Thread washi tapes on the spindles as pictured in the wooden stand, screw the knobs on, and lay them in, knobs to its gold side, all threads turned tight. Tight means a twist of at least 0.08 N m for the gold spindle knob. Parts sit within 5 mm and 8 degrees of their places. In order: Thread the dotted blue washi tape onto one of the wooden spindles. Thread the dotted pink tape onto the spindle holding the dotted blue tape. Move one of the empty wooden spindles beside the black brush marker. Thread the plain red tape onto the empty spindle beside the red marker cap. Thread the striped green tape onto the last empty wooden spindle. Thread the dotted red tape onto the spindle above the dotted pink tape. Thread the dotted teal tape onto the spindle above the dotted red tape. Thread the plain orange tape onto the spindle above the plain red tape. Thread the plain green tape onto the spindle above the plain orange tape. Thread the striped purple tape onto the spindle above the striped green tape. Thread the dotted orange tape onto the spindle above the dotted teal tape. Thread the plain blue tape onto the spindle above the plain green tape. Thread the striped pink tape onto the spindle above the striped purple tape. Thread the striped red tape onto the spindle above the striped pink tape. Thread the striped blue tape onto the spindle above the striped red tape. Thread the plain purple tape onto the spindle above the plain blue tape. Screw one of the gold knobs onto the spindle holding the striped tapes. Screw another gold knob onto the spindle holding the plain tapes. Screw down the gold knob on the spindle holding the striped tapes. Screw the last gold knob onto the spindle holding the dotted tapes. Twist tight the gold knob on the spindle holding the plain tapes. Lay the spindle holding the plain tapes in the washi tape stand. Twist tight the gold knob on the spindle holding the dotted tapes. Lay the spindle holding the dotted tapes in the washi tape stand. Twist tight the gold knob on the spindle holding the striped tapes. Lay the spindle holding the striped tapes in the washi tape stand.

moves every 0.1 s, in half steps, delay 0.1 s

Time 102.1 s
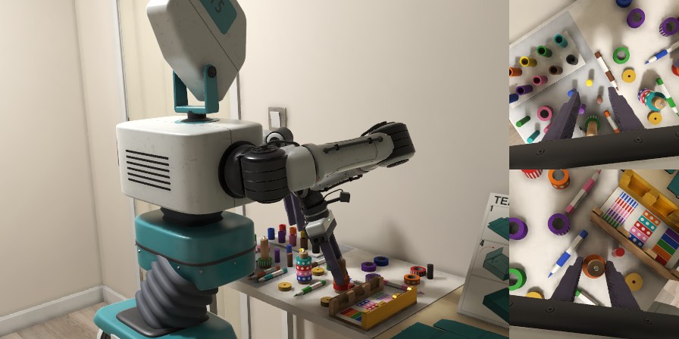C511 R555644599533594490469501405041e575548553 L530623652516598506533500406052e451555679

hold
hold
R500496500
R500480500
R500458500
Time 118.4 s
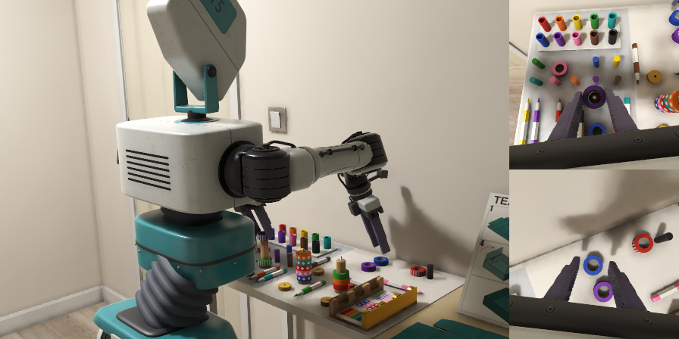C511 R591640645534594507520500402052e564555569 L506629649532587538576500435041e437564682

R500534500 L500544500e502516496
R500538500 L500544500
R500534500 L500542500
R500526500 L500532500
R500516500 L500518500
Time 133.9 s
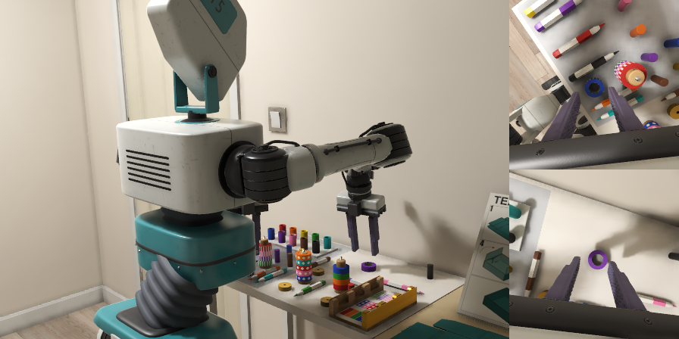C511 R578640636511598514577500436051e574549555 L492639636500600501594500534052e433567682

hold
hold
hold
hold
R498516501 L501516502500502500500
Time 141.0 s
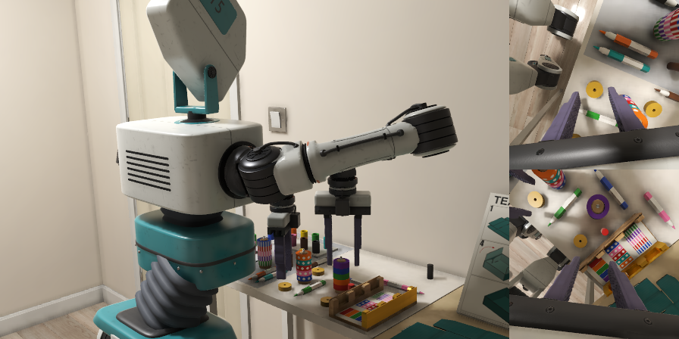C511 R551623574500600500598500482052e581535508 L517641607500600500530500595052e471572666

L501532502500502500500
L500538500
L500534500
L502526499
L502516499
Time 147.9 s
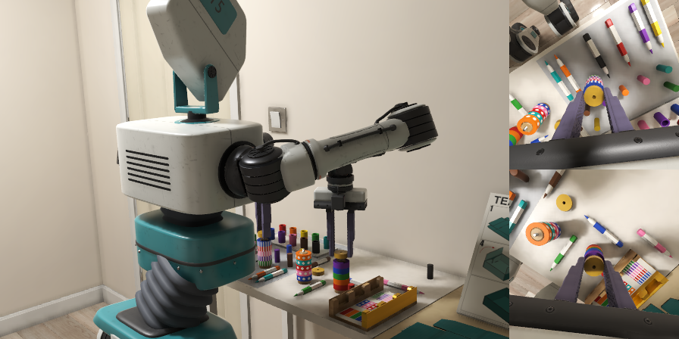C511 R554628600500600500595500469035e580537533 L505628649500600500466500594035e438564682

R500512500 L500512500
R500512500 L500514500
R500514500500524500500 L500518500500524500500e498496501
R503516501500566500500e498494504 L500518500500566500500
R502516499500594500500 L498518501498596501500
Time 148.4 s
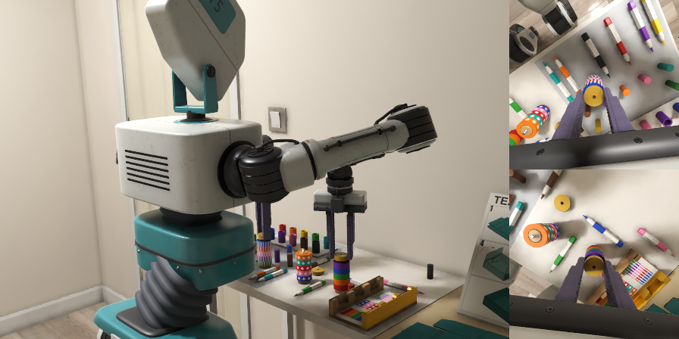C511 R554629600501600500589499455035e580536534 L505629649501600501480500598035e438563682

R502516499500604500500 L498518501498606501500
R500516500499604503500 L498518501498606501500
R500516500499604503500e497494506 L498518501499606503500
R500516500500604500500 L500518500501608502500
R499514498500606500500 L498518501501608502500
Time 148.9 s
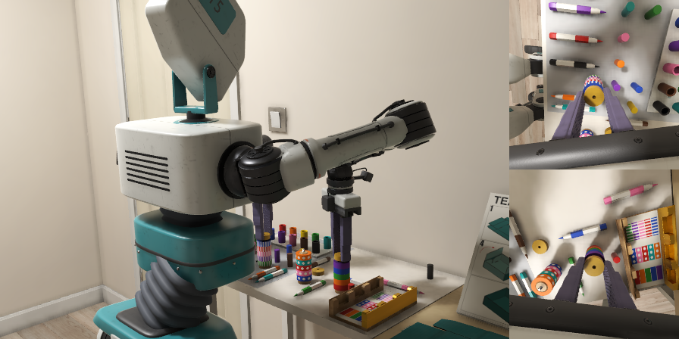C511 R554629600500600500523500403035e579535535 L505629648501600500564500577035e438562682

R502514499501606502500 L498518501499606503500
R500514500499604503500 L498516501499606503500
R500514500499604503500e498494504 L498516501498606501500
R500514500501606502500e496490505 L498518501498608501500
R499514498500606500500e496490505 L500518500501608502500
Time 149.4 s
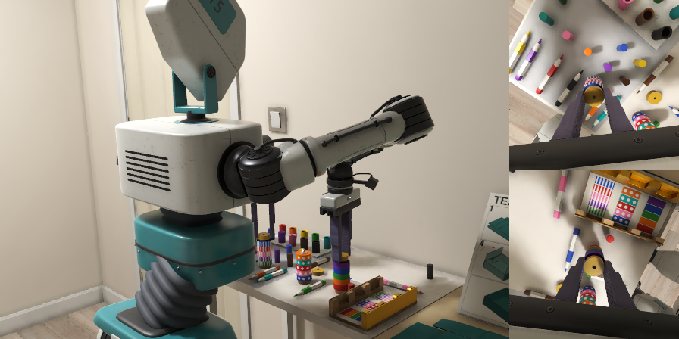C511 R554629599500600500424500435035e578531535 L505629648500600499597499476035e438561682

R500514500500604500500e495492507 L500518500501606502500
R500514500499604503500e495492507 L498516501498606501500
R500514500499606503500 L498516501498606501500
R500514500500606500500 L500516500501608502500
R499514498500604500500 L500516500501608502500e504494500
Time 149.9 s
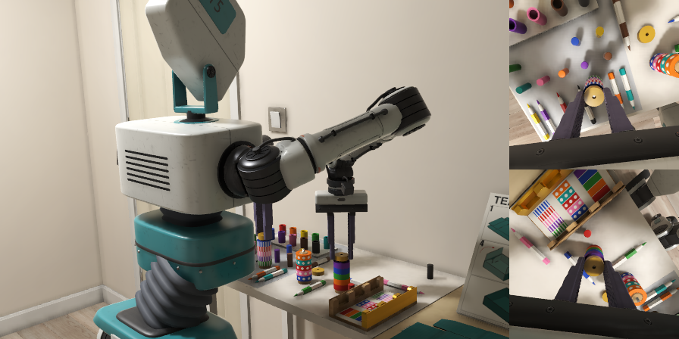C511 R554629599500600500404500530035e577528537 L505629648500600500531500405035e438560682

R500514500501604502500 L498514501498582501500
R500514500499604503500 L498506501498538501500
R500514500498604501500e502506503 L500504500
R500514500500606500500 L500502500501502502500
R500514500501606502500
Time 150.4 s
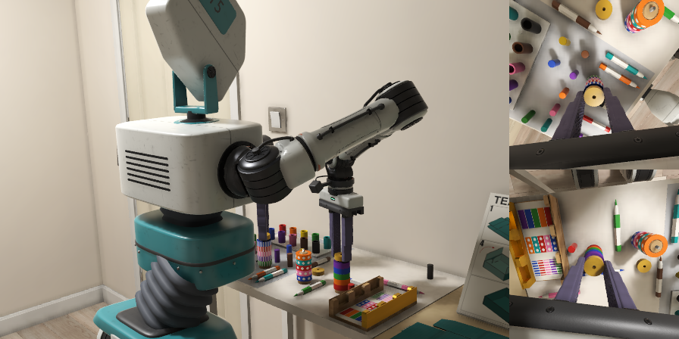C511 R554629600501600500473500596035e576526537 L505629648500600500484500401035e438558683

R500514500501604502500e503508501
R500514500500604500500e505514501
R500514500500606500500e500504504
R500510500501582502500e496496505
R500504500501538502500
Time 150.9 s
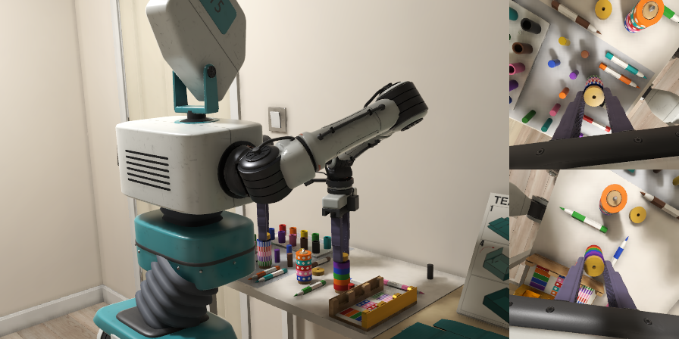C511 R554629600501600500564500577035e575525537 L505629648500600500483500401035e438558683

R500500500500510500500
hold
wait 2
R500500500500500500511 L500504500500500500511
hold
hold
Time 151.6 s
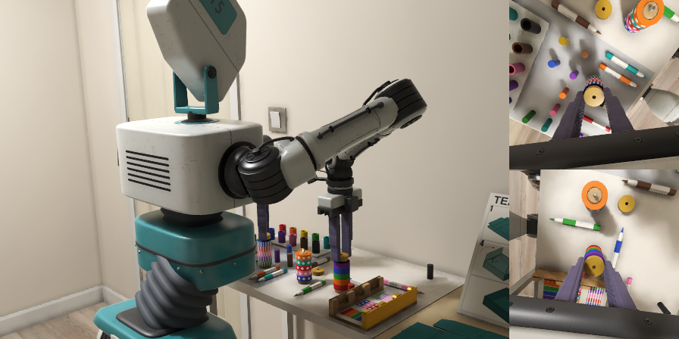C511 R554629600500600500571500570035e575525538 L505629648500600500483500401035e438558683

hold
hold
hold
R500502500500476500500 L501500502500476500500
R500502500500434500500 L500500500500434500500
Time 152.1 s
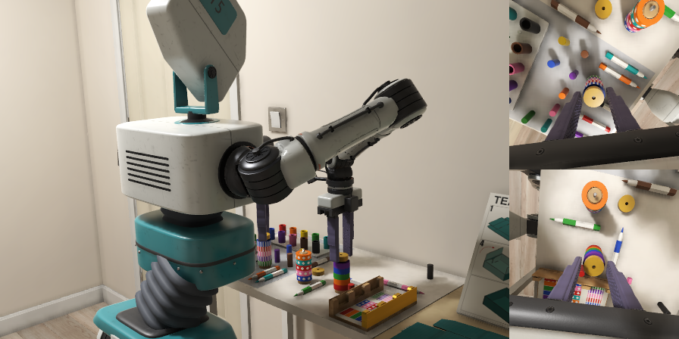C511 R554629600501600500571500570046e575525537 L505629648500600500483500401046e438559683

R500500500500406500500 L500500500500406500500
R500500500500398500500 L500500500500398500500
R500502500500398500500 L500500500500398500500
R500502500500398500500e505512497 L500500500500396500500e500498500
R500500500500396500500 L500500500500396500500
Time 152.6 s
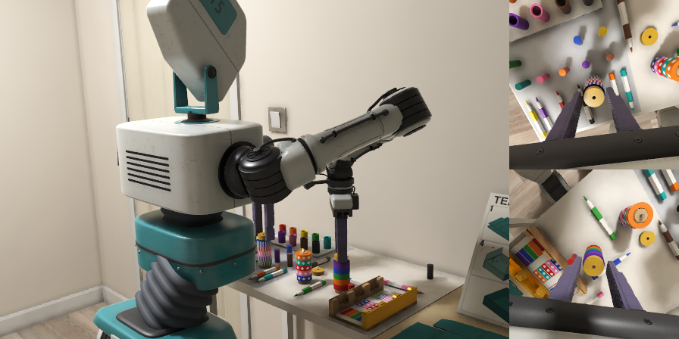C511 R554629599500600500487500599046e578530536 L505629649500600500569500428046e438560682

R500500500500396500500 L500500500500396500500
R500500500500398500500 L500500500500396500500
R500500500500398500500e503508498 L500500500500398500500
R500500500500396500500 L500500500500398500500
R500500500500396500500 L500502500500396500500
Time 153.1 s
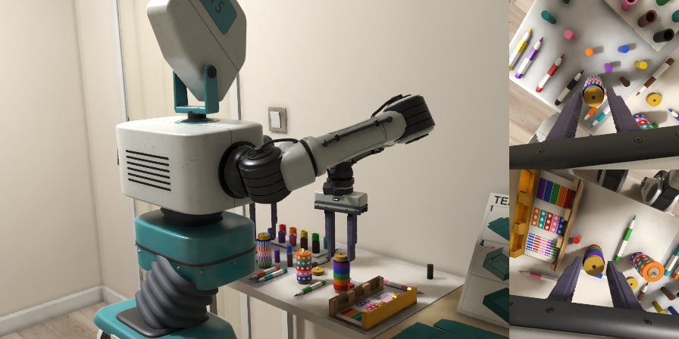C511 R554629600500600500414500552046e579532535 L505629649500600500600500509046e438561682

R500502500500398500500 L500502500500396500500
R500500500500398500500e502508499 L500500500500396500500
R499500498500398500500 L500500500502396499500e498498501
R500500500500396500500 L500500500502398499500
R500500500500396500500 L500498500500398500500
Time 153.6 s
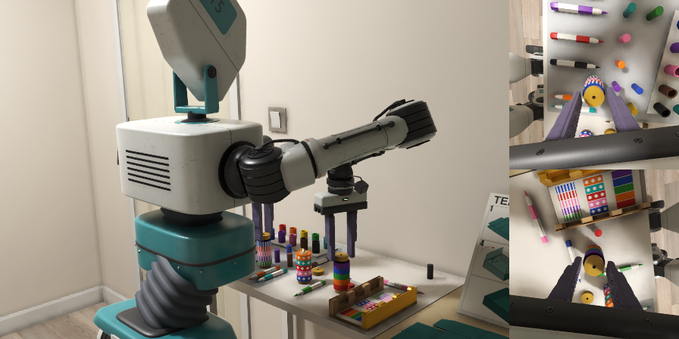C511 R554629599500600500415500448046e580536534 L505629649500600500537500593046e438562682

R500500500500398500500e502506499 L500500500500396500500
R500502500498398501500 L500500500500396500500
R500500500500396500500 L500500500500398500500
R500500500500396500500 L500500500500396500500
R500500500500398500500e500502500 L500500500500396500500
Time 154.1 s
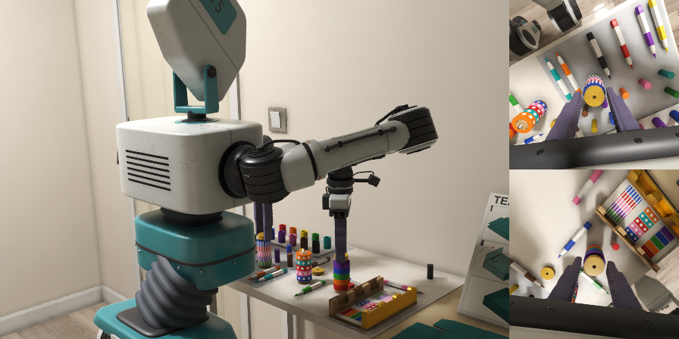C511 R554629600500600500488500401046e581538533 L505629649500600500451500587046e438563682

R500500500500398500500 L500500500500398500500
R500500500500396500500 L500500500500396500500e500500500
R500500500500396500500 L500500500500396500500
R501500502500398500500 L500500500500398500500
R500500500500398500500e500502500 L500500500501398502500
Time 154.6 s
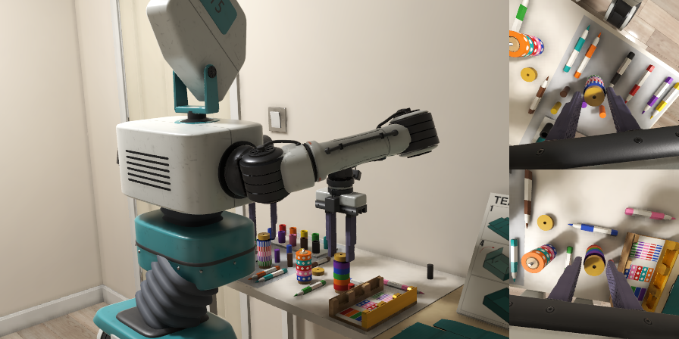C511 R554629599500600500576500436046e581540533 L505629649500600500400500506046e437565682

R500500500500398500500 L500500500501396502500
R500500500500420500500 L500500500500420500500
R500500500500462500500 L500500500500462500500
hold
hold
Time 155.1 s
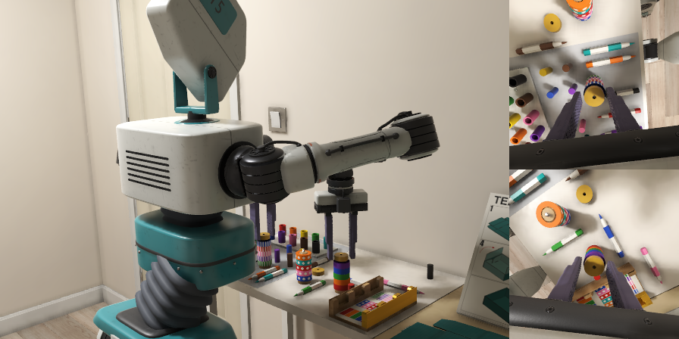C511 R554629600500600500600500506046e581541533 L505629649500600500424500435046e438567682

R500500500500500500478 L500500500500502500478
hold
hold
hold
hold
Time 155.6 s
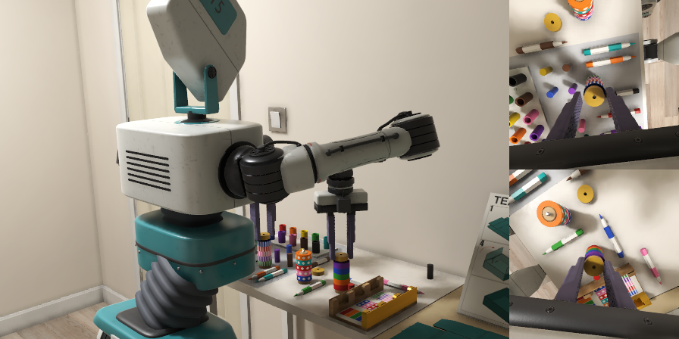C511 R554629600500600500600500506035e581541532 L505629649500600500424500435035e438567682

hold
R500502500 L500502500
R500508500 L500506500
R500512500500508500500 L500512500500506500500
R500514500500544500500 L500514500500544500500
R502514499500584500500e499498503 L500514500500584500500
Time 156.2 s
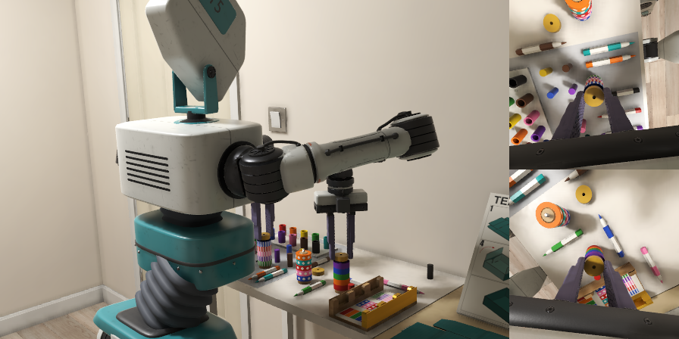C511 R554629600500600500600500499034e581541533 L505629649500600500420500441035e438567682

R502514499500602500500e499498503 L500514500500600500500
R500514500500604500500e499500503 L500514500500604500500
R499514498498604501500e497496506 L500514500498606501500
R499514498498604501500e499498503 L500514500498606501500
R499514498498604501500e501504502 L500514500500604500500
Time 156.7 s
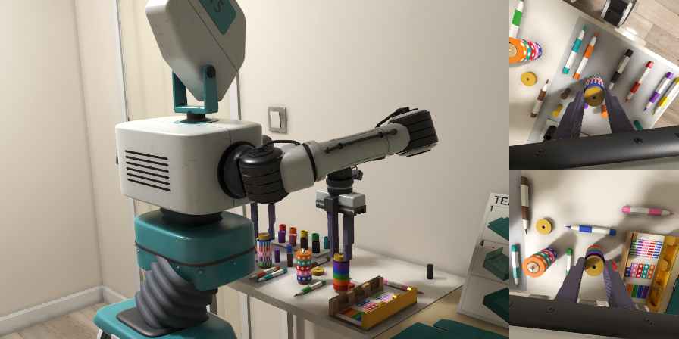C511 R554629600501600500557500418034e581539533 L505629649500600500405500532035e438565682

R499514498498604501500e499498503 L500514500500604500500
R499514498499604503500 L500514500498606501500
R499514498501604502500 L500514500498606501500
R499514498501604502500 L500514500498604501500e498494501
R500514500499604503500 L498514501498604501500
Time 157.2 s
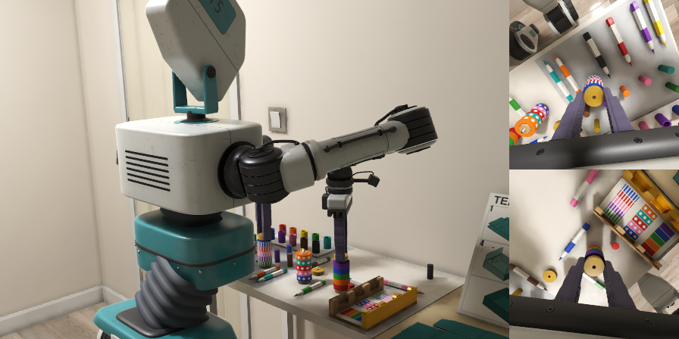C511 R554629599501600500463501407034e580538534 L505629648500600500475500597035e438563682

R500514500499606503500 L498514501500604500500
R500514500500606500500e498494504 L500514500500604500500
R500514500500604500500e498492504 L500514500498606501500
R500514500499604503500e499498503 L500514500498606501500
R500514500501604502500e498496504 L498514501500604500500
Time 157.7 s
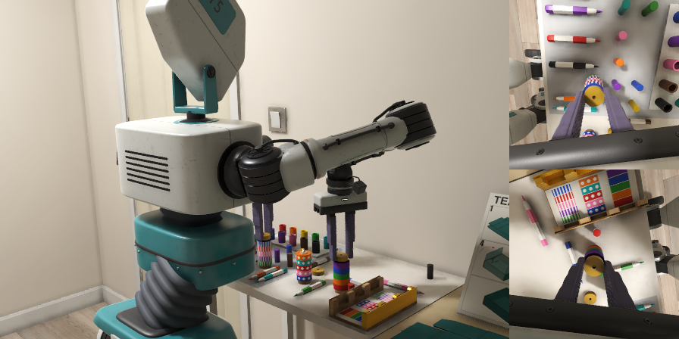C511 R554629599500600500400500491034e580536534 L505629648500600500575500566035e438561682

R498514501500604500500e498494504 L500514500500604500500
R500514500500604500500e499498503 L500514500501606502500
R500514500501604502500e498496504 L500514500501606502500
R500514500501606502500e498494504 L498514501498604501500
R500514500499606503500e497494506 L498514501498604501500
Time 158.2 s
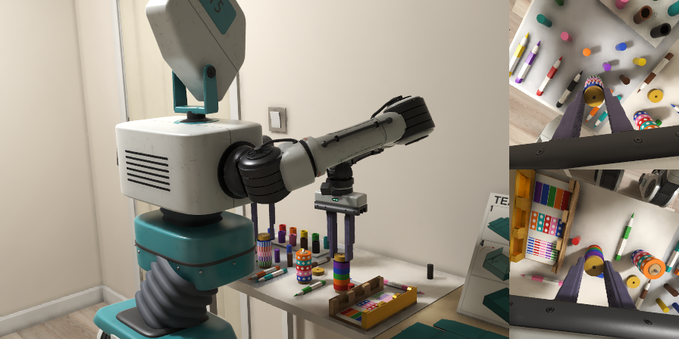C511 R554629599500600500438500579034e579533535 L505629648500600500596500473035e438560682

R500514500499604503500 L500514500500604500500
R500514500500604500500 L500514500501606502500
R500514500500604500500 L500514500499606503500
R500514500501604502500 L498514501498604501500
R500514500501604502500 L498514501500604500500
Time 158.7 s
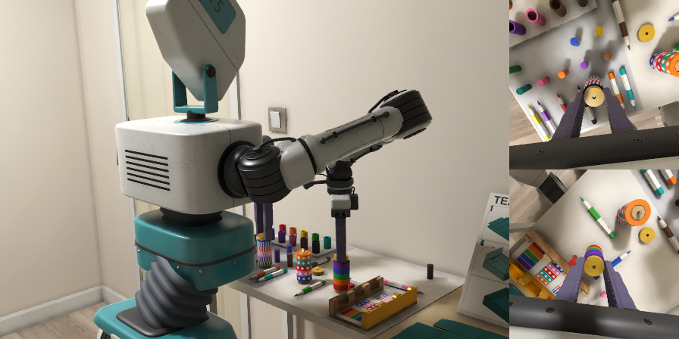C511 R554629600500600500532500595034e578530536 L505629648500600500530500405035e438559682

R500512500500598500500e493488508 L498512501500598500500
R502508499500560500500e494488506 L498508501501562502500
R502502499500520500500 L498502501
hold
R500502500500502500500
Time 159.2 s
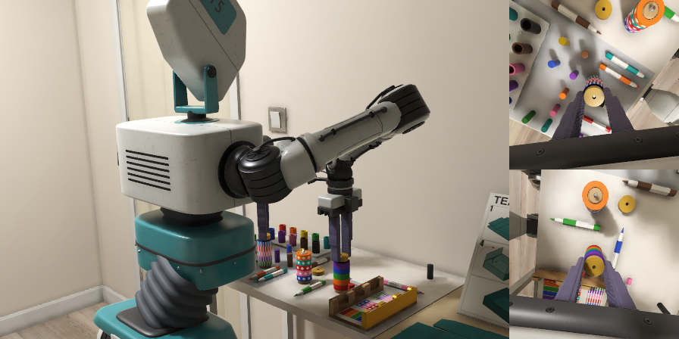C511 R554629600500600500571499570034e577528536 L505629648500600500483500401035e438558683

hold
hold
hold
R500502500500500500511 L500502500500500500511
hold
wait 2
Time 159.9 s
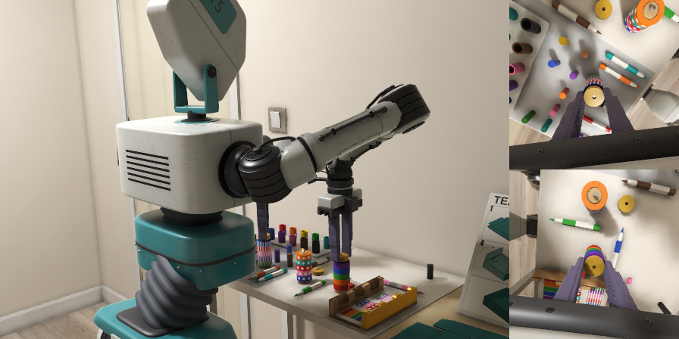C511 R554629599500600500572499570045e577528536 L505629649500600500484500401035e438558683

hold
L500500500
R500500500500492500500 L500500500500494500500
R500500500500456500500 L500500500500456500500e500494500
R500500500500416500500 L500500500500416500500
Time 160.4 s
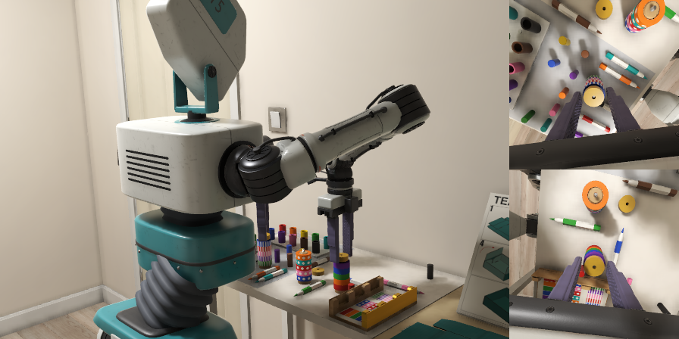C511 R554629599500600500566499575045e577528536 L505629648500600500490500400046e438558683

R500502500500400500500 L500500500500400500500
R500502500500398500500 L500502500500398500500
R500500500500398500500 L500500500500396500500
R500500500500398500500 L500500500500396500500
R500500500500396500500 L500500500500396500500e498500501
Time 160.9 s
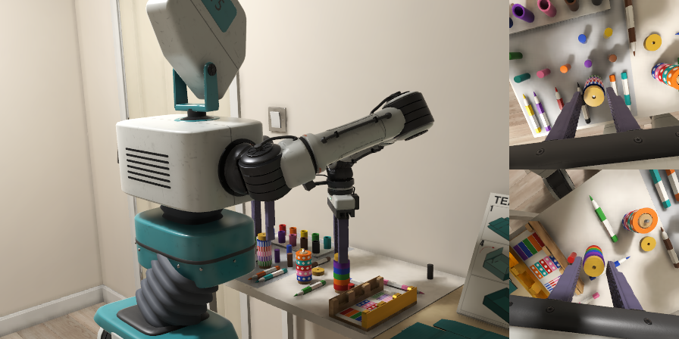C511 R554629599500600500477500597045e579532535 L505629648500600500576500435046e438560682

R501500502500396500500 L500500500500396500500
R502500499500398500500e501508497 L500500500500398500500
R500500500500398500500 L500500500499398498500e496502500
R500500500500396500500 L500500500499396498500
R500500500500396500500 L500500500500396500500
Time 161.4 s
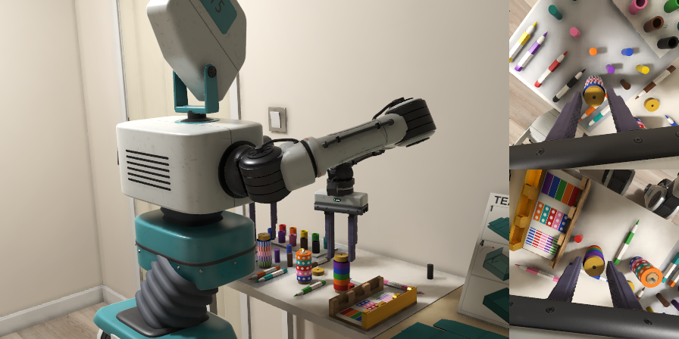C511 R554629599500600500410500543045e579534534 L505629649500600500598500519046e438560682

R500502500500398500500 L500502500500396500500
R500500500500398500500 L502502499500396500500
R500500500500396500500 L500500500500398500500e498502501
R500500500500396500500e501504497 L500500500500398500500
R500500500500398500500 L501500502500396500500
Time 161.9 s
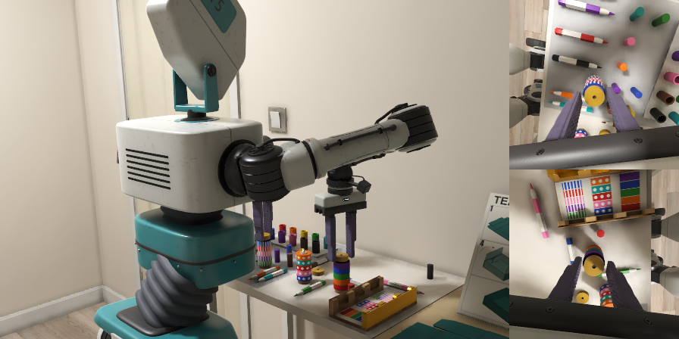C511 R554629599500600500421500439045e580538534 L505629648500600500528500596046e438561682

R500500500500398500500 L501500502500396500500
R500500500498398501500 L500500500500396500500
R500500500498396501500e500504500 L499500498500398500500e503498498
R500500500500396500500 L500500500500398500500
R500500500500398500500 L500500500500396500500
